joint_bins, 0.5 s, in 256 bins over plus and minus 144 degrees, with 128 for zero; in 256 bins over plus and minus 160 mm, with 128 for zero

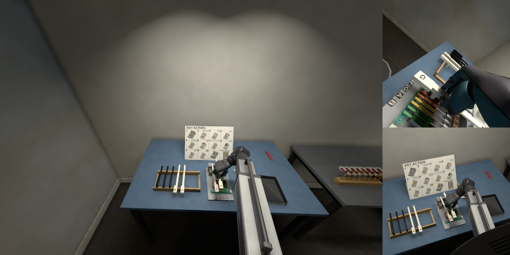R joints 12 86 76 36 -94 -103, 574 0 131, 0 0 -100, -3 100 0, 8, tips 15 36 122, 23 60 122, 6 59 122, -8 30 75, -16 30 66. Torso joints 693. Base. Camera 43 173 872, 83 2 -56, 3 -100 0

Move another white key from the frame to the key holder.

126 130 125 128 127 130 0 128 128 128 128 128 128 128 128 128 128 128 128 128 128 128 128 128 128 128
